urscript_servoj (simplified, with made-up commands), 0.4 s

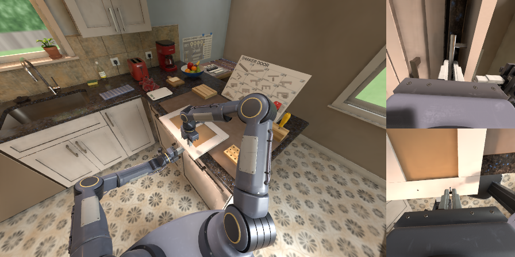R joints 9 42 23 89 -40 62 105, 518 -170 981, -1 1 -100, -95 -31 0, 7. L joints 22 97 44 76 62 31 -73, 563 -149 894, 29 -96 1, 0 1 100, 11. Torso joints 579. Base. Head -19 45. Camera 52 -28 1596, 67 -24 -71, -33 -94 0
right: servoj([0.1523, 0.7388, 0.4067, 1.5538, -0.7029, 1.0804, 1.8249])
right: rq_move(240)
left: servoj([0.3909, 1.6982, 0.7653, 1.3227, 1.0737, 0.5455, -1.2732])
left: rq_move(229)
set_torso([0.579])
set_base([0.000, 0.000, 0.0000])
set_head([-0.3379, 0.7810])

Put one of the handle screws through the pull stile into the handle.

right: servoj([0.1531, 0.7516, 0.3983, 1.5587, -0.7097, 1.0613, 1.8289])
right: rq_move(255)
left: servoj([0.3929, 1.7002, 0.7676, 1.3231, 1.0742, 0.5498, -1.2749])
left: rq_move(255)
set_head([-0.3349, 0.7810])
